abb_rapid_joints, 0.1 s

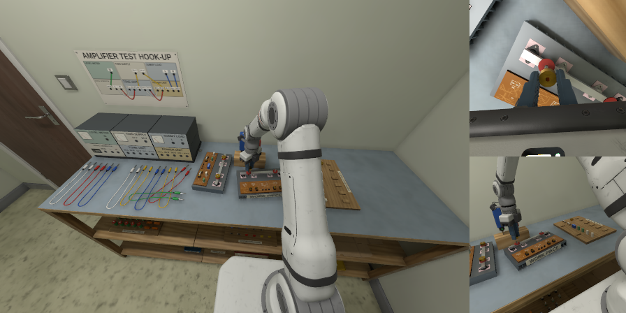R joints -14 34 102 0 44 -32, 585 127 99, 0 0 -100, 72 -70 0, 23. Torso joints 531. Base. Camera 6 157 717, 73 6 -68, 9 -100 0
MoveAbsJ [-13.6,34.0,101.8,-0.1,44.1,-32.0], vmax, fine, tool0;
g_MoveTo 23.4;
Set_torso [530.5];
Set_base [0.0,0.0,0.0];

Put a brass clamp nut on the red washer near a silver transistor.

MoveAbsJ [-13.6,34.6,101.8,0.1,43.5,-32.0], vmax, fine, tool0;
g_MoveTo 13.3;
